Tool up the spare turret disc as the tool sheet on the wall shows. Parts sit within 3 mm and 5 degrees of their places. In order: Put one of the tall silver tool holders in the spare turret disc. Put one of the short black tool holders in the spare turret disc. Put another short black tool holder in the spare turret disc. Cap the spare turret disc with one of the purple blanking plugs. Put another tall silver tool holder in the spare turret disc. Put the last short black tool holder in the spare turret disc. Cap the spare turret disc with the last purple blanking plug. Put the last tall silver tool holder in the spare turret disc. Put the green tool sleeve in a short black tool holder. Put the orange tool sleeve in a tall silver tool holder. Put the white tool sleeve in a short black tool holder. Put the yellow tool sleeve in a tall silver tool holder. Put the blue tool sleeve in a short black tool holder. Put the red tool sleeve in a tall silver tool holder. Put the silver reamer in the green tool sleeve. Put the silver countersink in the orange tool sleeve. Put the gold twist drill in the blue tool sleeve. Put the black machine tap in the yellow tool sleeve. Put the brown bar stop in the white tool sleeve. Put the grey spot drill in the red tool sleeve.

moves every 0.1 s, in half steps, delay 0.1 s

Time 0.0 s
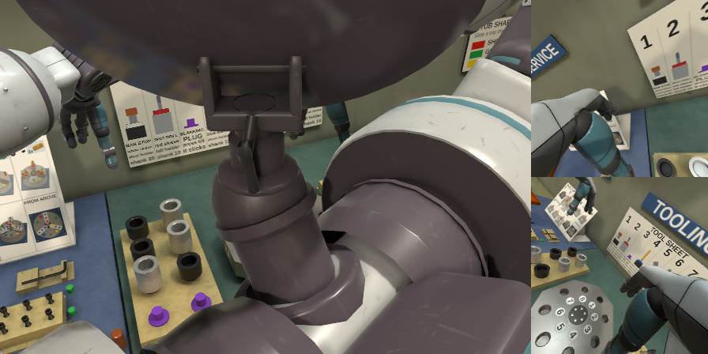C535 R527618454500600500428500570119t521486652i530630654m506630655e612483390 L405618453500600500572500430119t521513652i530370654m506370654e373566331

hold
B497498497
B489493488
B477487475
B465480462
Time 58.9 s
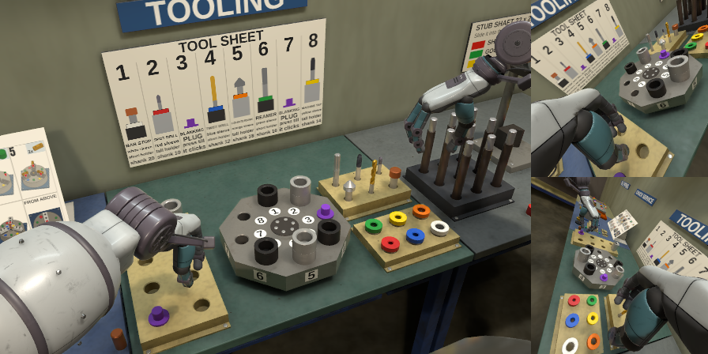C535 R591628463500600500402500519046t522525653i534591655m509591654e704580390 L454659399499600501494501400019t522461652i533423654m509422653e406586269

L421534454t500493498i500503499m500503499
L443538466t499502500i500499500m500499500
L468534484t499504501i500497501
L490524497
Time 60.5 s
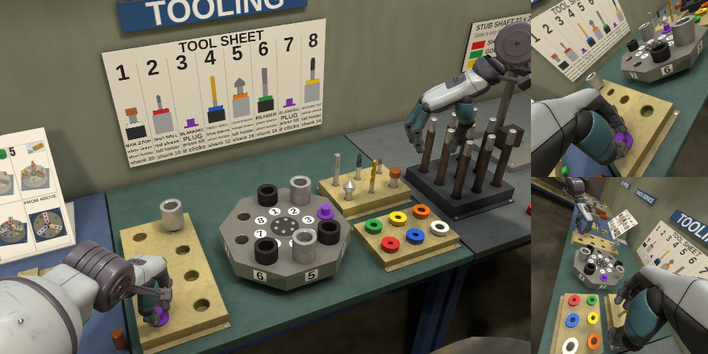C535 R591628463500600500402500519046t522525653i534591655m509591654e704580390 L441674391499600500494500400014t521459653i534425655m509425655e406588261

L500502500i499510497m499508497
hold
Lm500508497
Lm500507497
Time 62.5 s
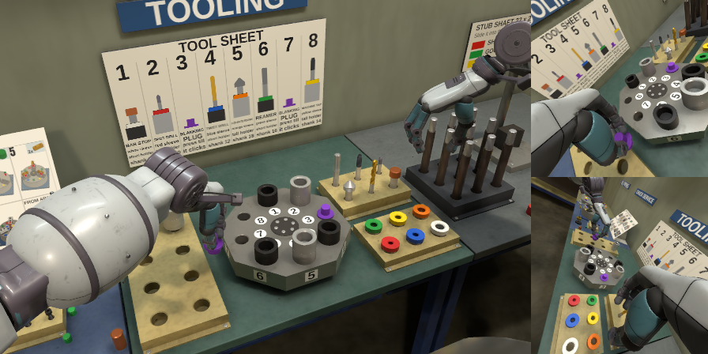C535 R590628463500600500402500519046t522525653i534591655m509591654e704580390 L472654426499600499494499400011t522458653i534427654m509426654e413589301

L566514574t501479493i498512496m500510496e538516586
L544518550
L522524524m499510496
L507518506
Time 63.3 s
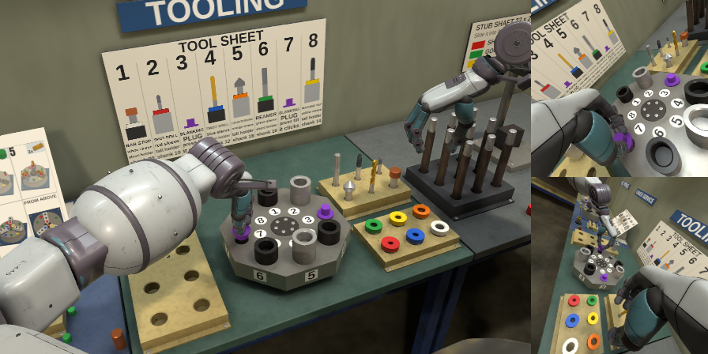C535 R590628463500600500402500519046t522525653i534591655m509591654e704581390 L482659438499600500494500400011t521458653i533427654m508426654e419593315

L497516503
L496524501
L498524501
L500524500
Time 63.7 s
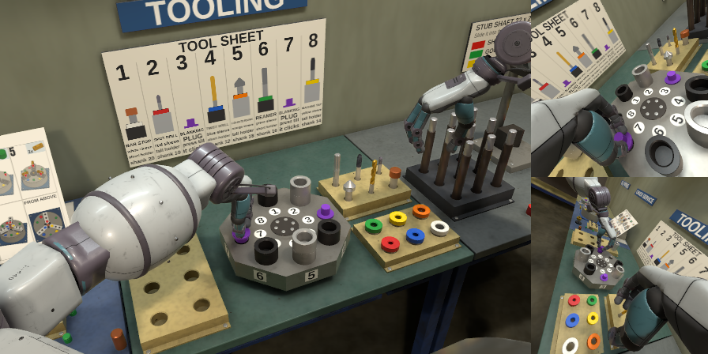C535 R590628463500600500402500519046t522525653i534591655m509591654e704581390 L481663438500600500494500400011t521458652i533426654m508426654e420595314

L500520500t500486495
L500520500
L500522500
L500530500t501484496
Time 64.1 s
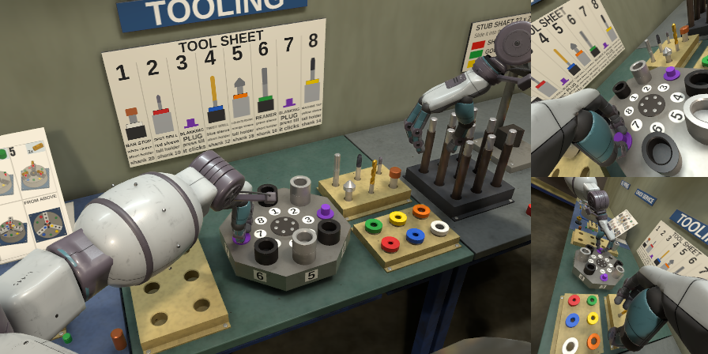C535 R591628463500600500402500519046t522525653i534591655m509591654e704580390 L481665438499600501494501400011t521458652i533427654m508427653e420597315

L497538499t501482494i499509497m500507497
L497544499t503479494i499510497m500509497e503510501
L497546499t503478493i498510497m500509497
hold
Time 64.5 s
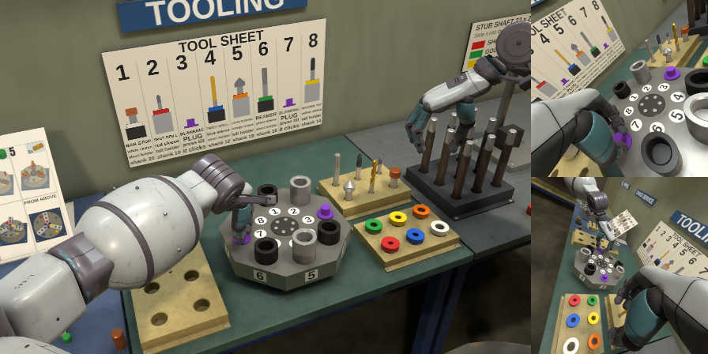C535 R591628463500600500402500519046t522525653i534591655m509591654e704581390 L481666439500600503494502400011t521459653i534429653m508428653e420597315

hold
hold
L499530496
L499516496
L499504498
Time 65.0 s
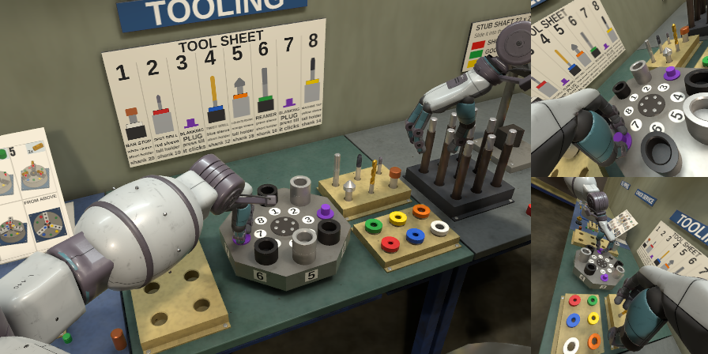C535 R591628463500600500402500519046t522525653i534591655m509591654e704581390 L481666438500600502494502400011t521459653i533428654m508427653e420597314

L499496498
L499492498
L500492500t502481494i498509497m500508497
L500492500t503480493i498510496m500509496
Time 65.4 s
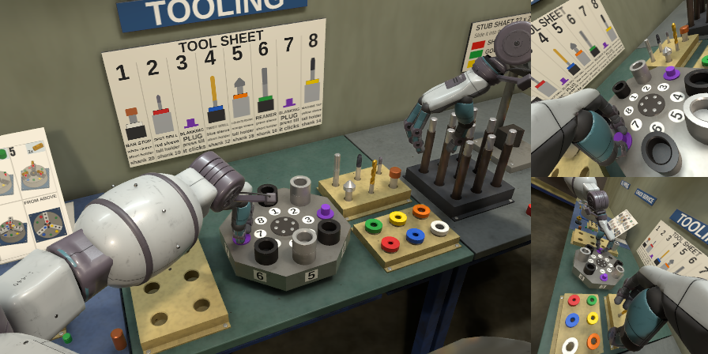C535 R590628464500600500402500519046t522525653i534591655m509591654e704581390 L481666438499600500494500400011t521458653i534428654m509427654e420597315

Lt503478492i498511496
hold
Lm499510496
Lt502483495i498508498m500507497
L499494498t500494498i499503499m500503499
L499496498t500501500i500500499m501500500
L499498498i500499500m500499500
Lt500501500
Li499500500m500499500
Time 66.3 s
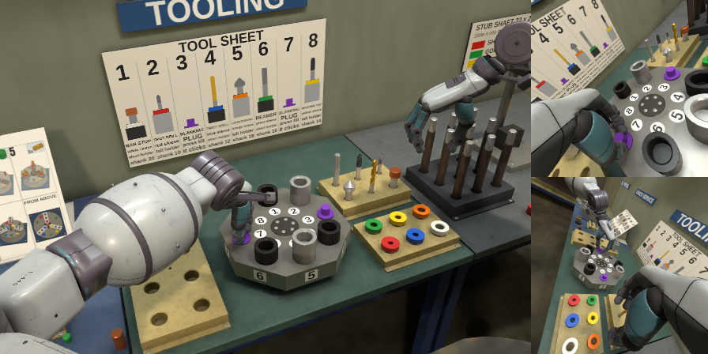C535 R591628463500600500402500519046t522525653i534591655m509591654e704581390 L481665438499600501494501400015t521460653i534425655m509425655e420597314

Lt500503500i500498499m500497499
Lt500504500i500497499m500496499
L500500500t500501500i500499499m500499499
L500484500t500502500i500497500m500498500
L500464500t500505500i500493501m500494501
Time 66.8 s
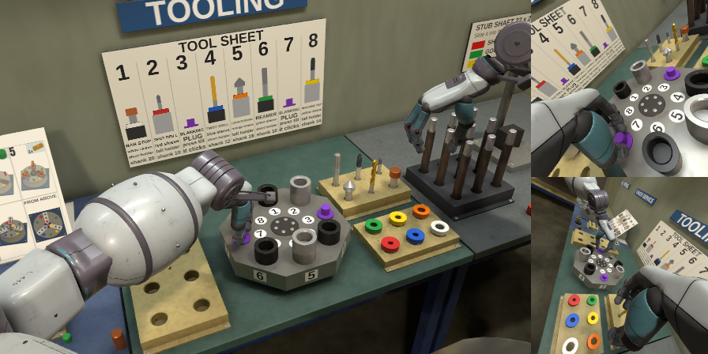C535 R590628463500600500402500519046t522525653i534591655m509591654e704581390 L481665438499600500494500400021t521463653i534423654m509422654e420596314

L488440507t500509500i500490501m500491501e493466498
L469428516t501511500i500489500m500489500e491456499
L443436532t501511500i500489500m500489500
L422464542t500509500i500491500m500491500
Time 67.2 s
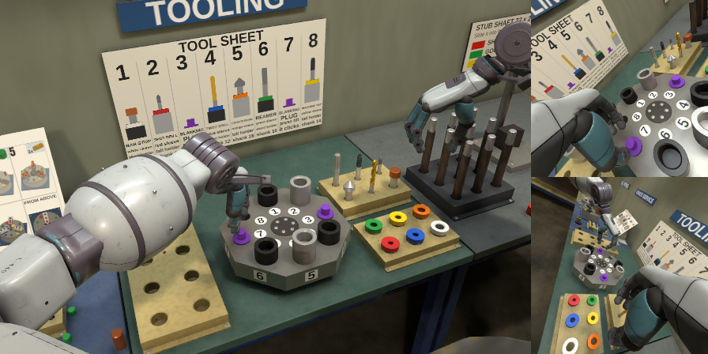C535 R591628463500600500402500519046t522525653i534591655m509591654e704580390 L477652440499600501494501400042t521473653i534411654m509411654e418589315

L405484550t500505500i500495500
L402498551
L404506552e508498516
L404508552e512500521
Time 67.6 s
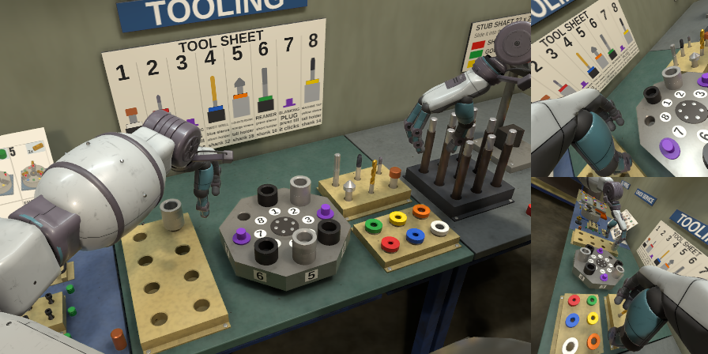C535 R590628463500600500402500519046t522525653i534591655m509591654e704581390 L458649450500600500494500400055t521480653i534404654m509404654e419588317

L407512549e515506522
L416518544e516508526
L443528532500502500500
L473530514
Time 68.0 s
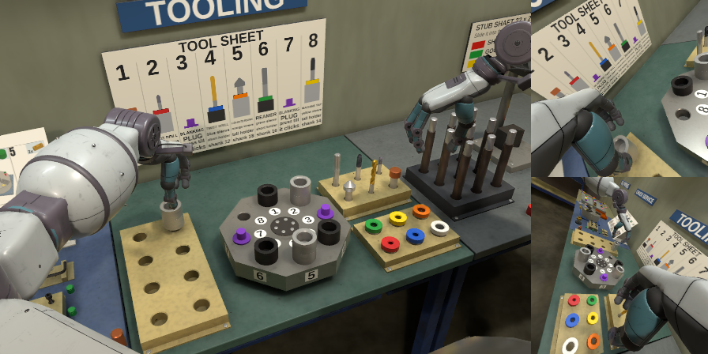C535 R591628463500600500402500519046t522525653i534591655m509591654e704580390 L440652460500600500494500400055t521480653i534404654m509404654e423590322

L495522504
hold
hold
hold
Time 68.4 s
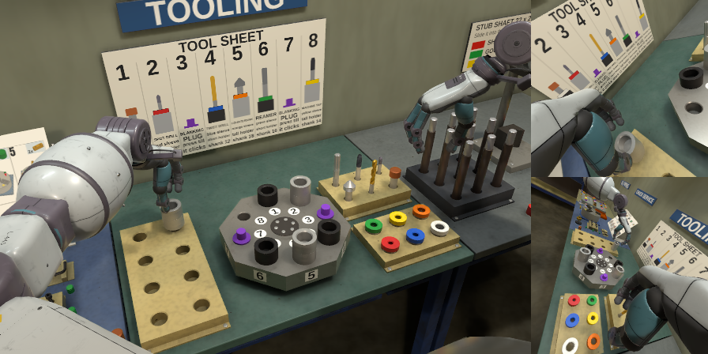C535 R591628463500600500402500519046t522525653i534591655m509591654e704580390 L438656461500600500493500400056t521480653i534404654m509404654e423591323

L499522498501498502500
L497540497t500497500i500501500m500502500
L497548497501498502500t500494500i500505500m500505500
L497538499
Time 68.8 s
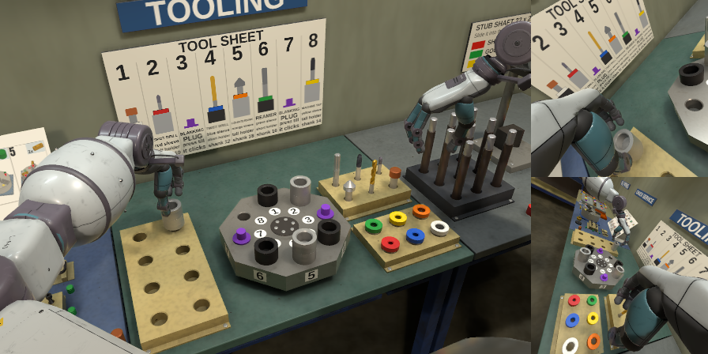C535 R591628463500600500402500519046t522525653i534591655m509591654e704580390 L438661460499600500494500400053t522478653i534405654m509405654e424594322

L500526500t500496500i500505500m500505500
L500514500t500497500i500499500m500499500
L500508500t500490499i499505500m500505499
Lt501478495i499510498m500510497
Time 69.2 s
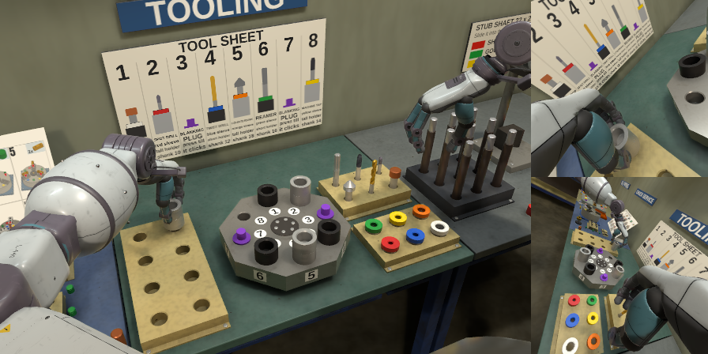C535 R591628463500600500402500519046t522525653i534591655m509591654e704580390 L437665460499600501494500400046t522474653i534408655m509408655e424596322

L500502500t503469491i498516496m499516495
hold
Lt503469491i498517496m499517495
hold
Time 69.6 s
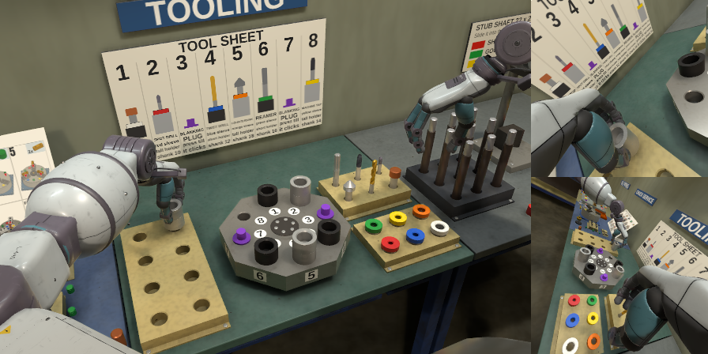C535 R591628463500600500402500519046t522525653i534591655m509591654e704580390 L438666460499600501494500400042t522472653i534410654m508409654e424596322

hold
hold
L499496498
L500488500e497488499
L500476500e496482500
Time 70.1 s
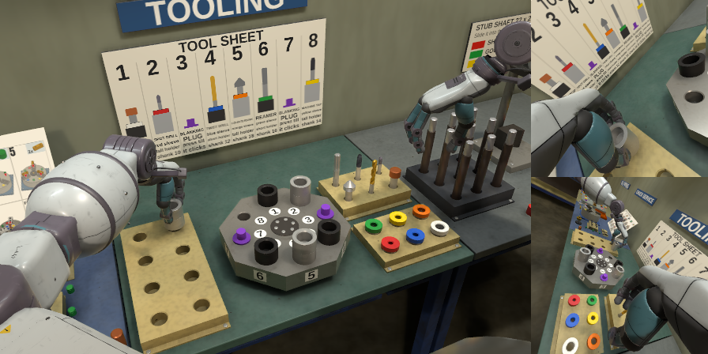C535 R590628463500600500402500519046t522525653i534591655m509591654e704580390 L437666460499600500494500400042t522472653i534410654m508410654e424595322

L500460500
L504434500
L515420499
L548424497
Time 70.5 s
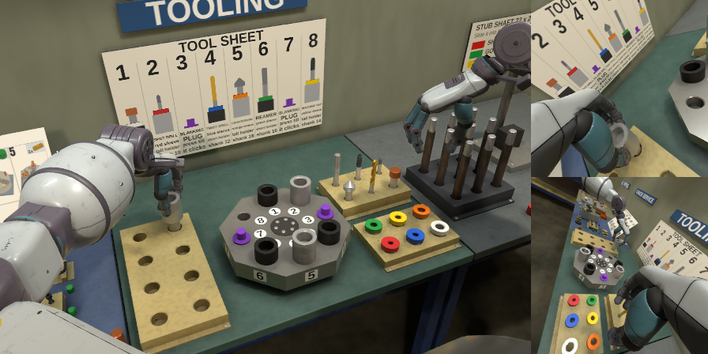C535 R590628464500600500402500519046t522525653i534591655m509591654e704580390 L438656460499600501494500400042t522472653i534410654m508410654e423591322

L581446496e500478506
L605464495e506482515
L609474496e509486518
L607474495e512490521
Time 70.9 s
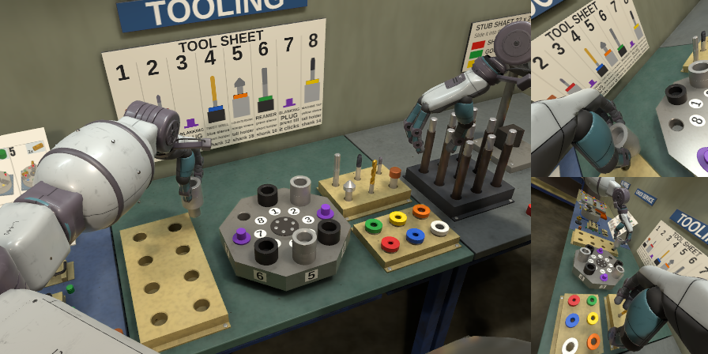C535 R590628464500600500402500519046t522525653i534591655m509591654e704580390 L457648460498600501494500400042t522472653i534410654m508410654e423587324

L604476494e513490525
L600482493e516494526
L593490493t502469491m501515496e519500527
L561498497e513502519
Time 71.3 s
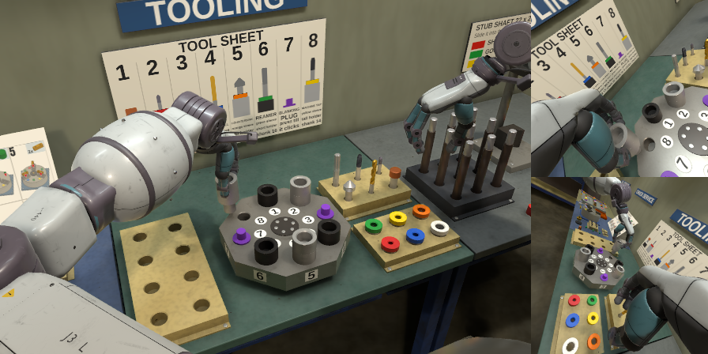C535 R590628464500600500402500519046t522525653i534591655m509591654e704580390 L477646459498600500494500400042t522472653i534410654m508410654e427587329

L532510499e508506510
L508512497499500498500e503506503
hold
hold
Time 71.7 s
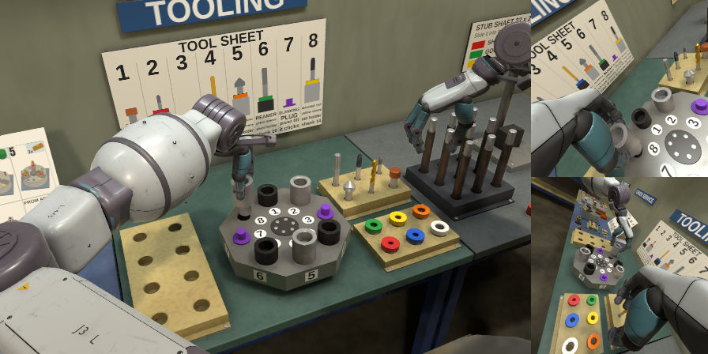C535 R590628464500600500402500519046t522525653i534591655m509591654e704580390 L481648459499600500494500400042t521472653i535410654m509410655e428588330

hold
hold
hold
L500502500501500504500
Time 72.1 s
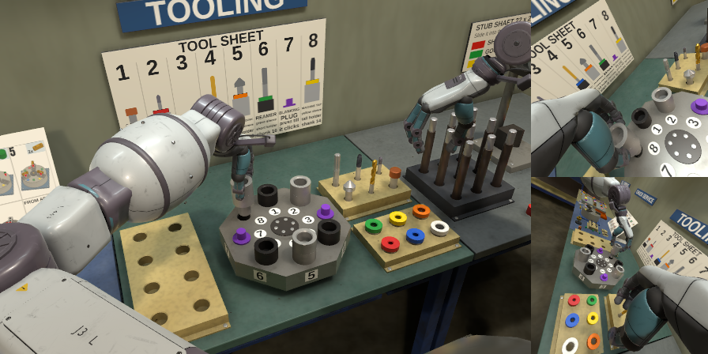C535 R590628464500600500402500519046t522525653i534591655m509591654e704580390 L481648459499600500494500400042t521472653i535410654m509410655e428588330

L500514500503500508500
L502524499
L502528499
L499530498
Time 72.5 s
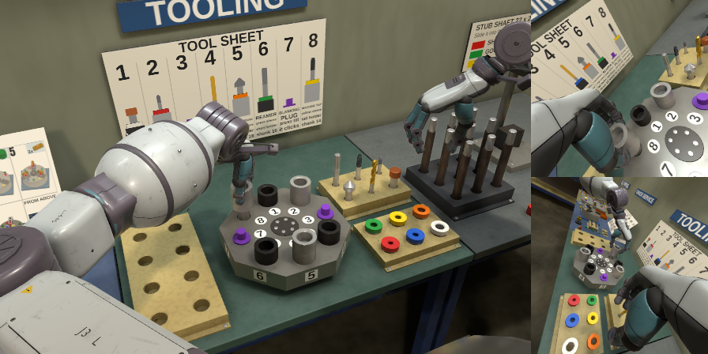C535 R590628464500600500402500519046t522525653i534591655m509591654e704580390 L481653459496600501494501400042t521472653i535410654m509410655e428590331

L499532498e502514499
L500524500e503510501
L502520499t502476494i498512498m500512496e499504498
L502508499t501492499i499504500m500504499
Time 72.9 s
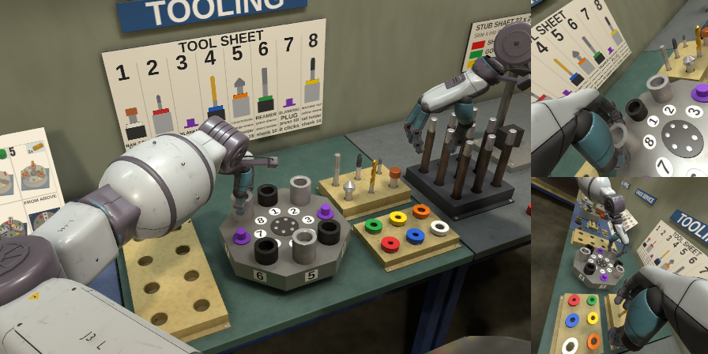C535 R590628464500600500402500519046t522525653i534591655m509591654e704580390 L481660459496600501494501400042t521472653i535410654m509410655e429593331

L499504498t500499500i500499500m500499500
Lt500501500
Li500499500m500499500
Lt500501500i500499500
